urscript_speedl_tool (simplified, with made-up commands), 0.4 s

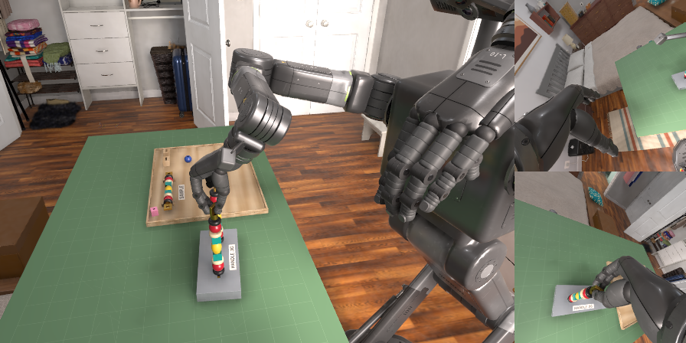R -89 431 597, 2 100 1, -92 1 39, 3, tips 15 37 125, 24 56 126, 6 55 125, -10 43 56, -22 41 51. L 180 205 325, 0 100 0, 90 0 43, 96, tips 15 12 123, 21 -106 124, 4 -106 125, -13 -107 122, -28 -104 102. Base. Camera 643, 0 51 86, 100 0 0

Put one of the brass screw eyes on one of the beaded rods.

right: speedl(in_tool([0.002, -0.002, -0.005, -0.02, 0.02, -1.32]), a=5)
right: rq_move(207)
right: set_thumb([0.000, -0.024, 0.001])
right: set_index([-0.001, 0.024, 0.001])
right: set_middle([0.000, 0.023, 0.000])
right: set_ring([0.000, -0.003, 0.010])
right: set_little([-0.002, 0.002, 0.003])
left: speedl(in_tool([-0.001, 0.000, 0.000, 0.00, 0.00, 0.00]), a=5)
left: rq_move(0)
left: set_thumb([0.000, 0.000, 0.000])
left: set_index([0.000, 0.000, 0.000])
left: set_middle([0.000, 0.000, 0.000])
left: set_ring([0.000, 0.000, 0.000])
left: set_little([0.000, 0.000, 0.000])
set_base([0.000, 0.000, 0.000])
